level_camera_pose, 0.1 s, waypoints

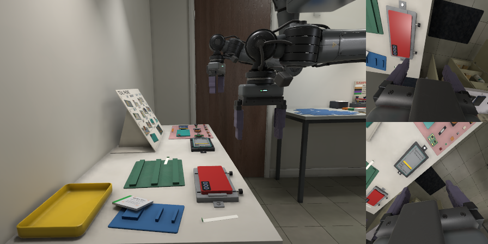R 158 23 997, 0 100 1, 50 -1 87, 94. L 187 122 521, 0 100 0, 100 0 0, 88. Base. Camera 273, 0 17 99, 100 3 0
R539506499500600501550499587094 L547531380500600500600500500088 B500500500

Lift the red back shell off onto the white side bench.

B573481501
